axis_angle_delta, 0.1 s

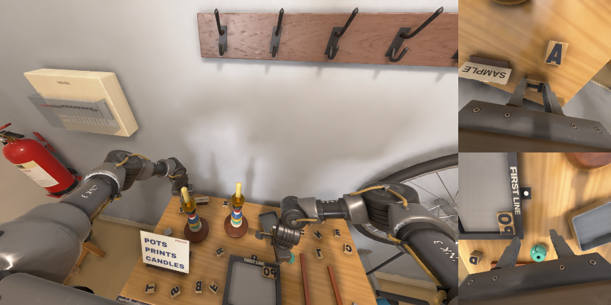R 401 -129 68, -1 0 -100, 97 22 -1, 60. L 596 360 26, 10 2 -99, -24 97 0, 33. Base. Camera 144 21 821, 74 15 -65, 19 -98 0

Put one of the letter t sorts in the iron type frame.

right position: 0.0 0.0 0.0
left position: 0.0 -0.1 2.4; rotation: 0.62 0.23 -0.75 0.7; gripper: 0.0
base: 0.0 0.0 0.0
